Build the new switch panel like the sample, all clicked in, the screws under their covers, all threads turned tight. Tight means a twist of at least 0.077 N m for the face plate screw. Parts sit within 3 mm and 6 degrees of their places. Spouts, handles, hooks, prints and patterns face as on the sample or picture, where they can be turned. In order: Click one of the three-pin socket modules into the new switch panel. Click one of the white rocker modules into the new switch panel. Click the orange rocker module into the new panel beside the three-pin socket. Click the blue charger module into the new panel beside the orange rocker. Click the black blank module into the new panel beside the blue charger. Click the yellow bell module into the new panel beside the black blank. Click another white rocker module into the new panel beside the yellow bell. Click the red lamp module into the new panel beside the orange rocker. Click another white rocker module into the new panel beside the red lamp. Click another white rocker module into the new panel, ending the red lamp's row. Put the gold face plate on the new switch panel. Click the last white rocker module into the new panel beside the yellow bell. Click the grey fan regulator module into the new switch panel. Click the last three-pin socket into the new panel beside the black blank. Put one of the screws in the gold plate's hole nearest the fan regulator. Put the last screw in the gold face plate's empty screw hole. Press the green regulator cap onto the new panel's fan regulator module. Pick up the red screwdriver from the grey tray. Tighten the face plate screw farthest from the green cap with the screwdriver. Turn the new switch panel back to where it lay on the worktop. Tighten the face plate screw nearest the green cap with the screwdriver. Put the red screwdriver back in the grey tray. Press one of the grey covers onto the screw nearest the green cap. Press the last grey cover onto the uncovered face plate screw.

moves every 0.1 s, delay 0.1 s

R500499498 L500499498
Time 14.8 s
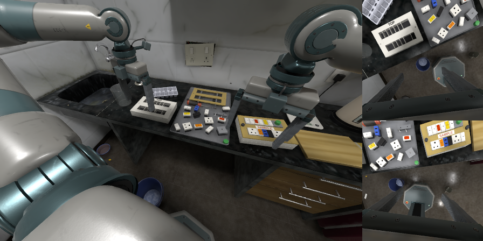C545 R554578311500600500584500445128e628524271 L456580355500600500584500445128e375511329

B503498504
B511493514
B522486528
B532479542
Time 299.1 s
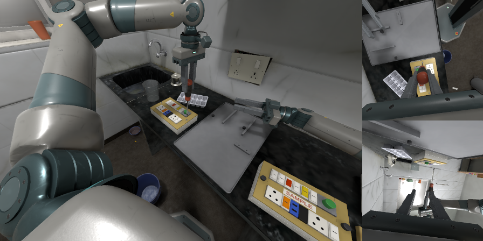C545 R563588368408500540460500408046e640569259 L507574375500600500424500435029e423514363

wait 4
L500506499500498500500
L500514499500495500500
L500519500500494500500e501506503
L500519499500495500500e501505502
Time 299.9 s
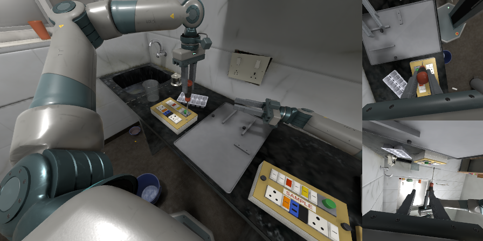C545 R563588368408500540460500408046e640569259 L508575375500600500425500434029e423515363

L500516499
L500513499500503500500
L499508499500522500500
L499504499500544500500
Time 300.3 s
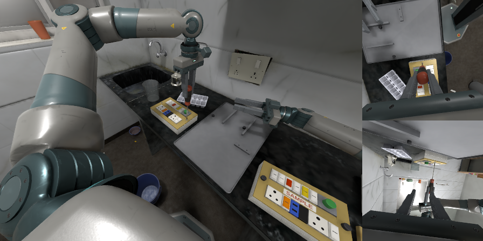C545 R563588368408500540460500408046e640569259 L508582375500600500428500431029e423516363

L499502499500561499500
R500499499 L499502499500568499500e500511504
L499502500500571500500
L500502500500571500500
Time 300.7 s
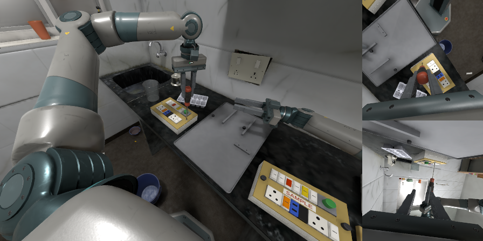C545 R563588368408500540460500408046e640569259 L507583375500600500404500472029e423520365

L500502500500571500500
L500502500500571500500e502511504
L500502500500571500500
L500502500500571500500
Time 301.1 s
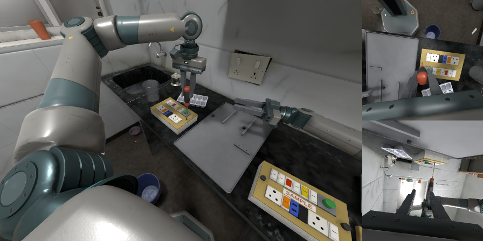C545 R563588368408500540460500408046e640569259 L507583376500600500419500558029e423523366

L500502500500571500500
L500502500500571500500e504511504
L500502500500572500500
L500502499500572500500
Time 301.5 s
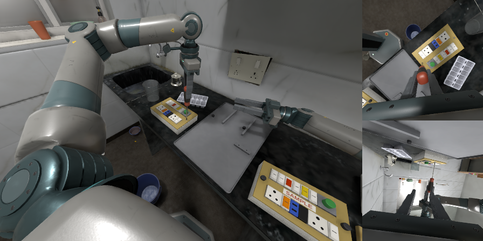C545 R563588368408500540460500408046e640569259 L507583376500600500487500599029e423526367

L501502499500571500500e503508503
L501502499500571500500
L501502499500571500500
L501502499500571500500
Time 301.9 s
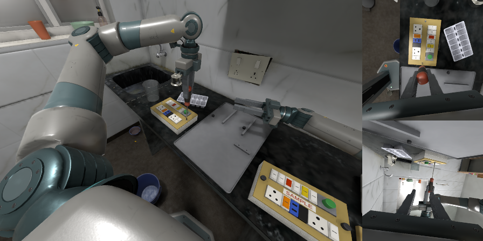C545 R563588368408500540460500408046e640569259 L508583376500600500563500578029e424529368

L501502499500571500500e503509503
L501502499500571500500
L500502498501572499500
L500502498501572499500e501509502
